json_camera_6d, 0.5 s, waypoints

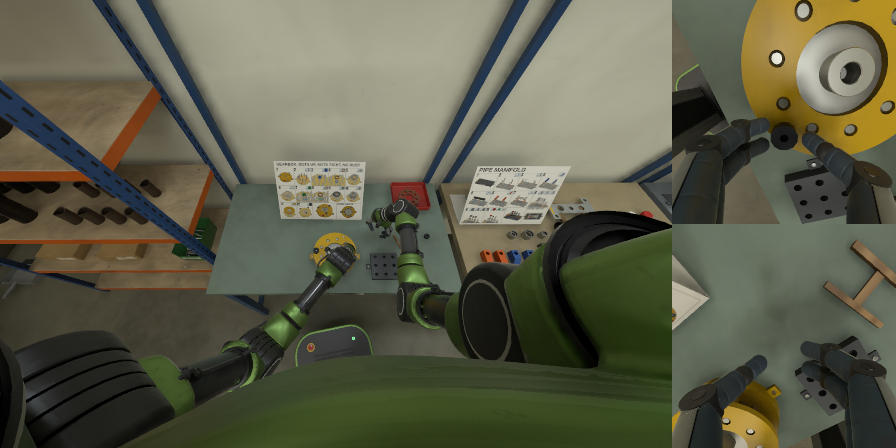R 190 33 1028, 0 50 87, 86 44 -26, 34, tips 0 -26 145, 12 25 146, -12 25 147. L 37 177 960, 0 50 87, 39 -80 46, 33, tips 0 27 145, 12 -23 146, -12 -22 146. Base. Head -11 60. Camera 1828, 0 -50 -87
{"right": {"position": [0.190, 0.033, 1.028], "rotation": [0.513, -0.743, 0.430, 0.858, 0.445, -0.256], "gripper": 0.034, "thumb": [0.000, -0.026, 0.145], "index": [0.012, 0.025, 0.146], "middle": [-0.012, 0.025, 0.147]}, "left": {"position": [0.037, 0.177, 0.960], "rotation": [-0.920, -0.341, 0.191, 0.391, -0.798, 0.458], "gripper": 0.033, "thumb": [0.000, 0.027, 0.145], "index": [0.012, -0.023, 0.146], "middle": [-0.012, -0.022, 0.146]}, "base": [0.000, 0.000, 0.000], "head": [-0.186, 1.050]}

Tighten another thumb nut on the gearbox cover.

{"right": {"position": [0.190, 0.033, 1.028], "rotation": [0.513, -0.743, 0.429, 0.858, 0.444, -0.256], "gripper": 0.034, "thumb": [0.000, -0.026, 0.145], "index": [0.012, 0.025, 0.146], "middle": [-0.012, 0.025, 0.147]}, "left": {"position": [0.037, 0.177, 0.958], "rotation": [-0.991, 0.114, -0.068, -0.132, -0.857, 0.497], "gripper": 0.034, "thumb": [0.000, 0.027, 0.145], "index": [0.012, -0.025, 0.146], "middle": [-0.012, -0.025, 0.146]}, "base": [0.000, 0.000, 0.000], "head": [-0.186, 1.050]}
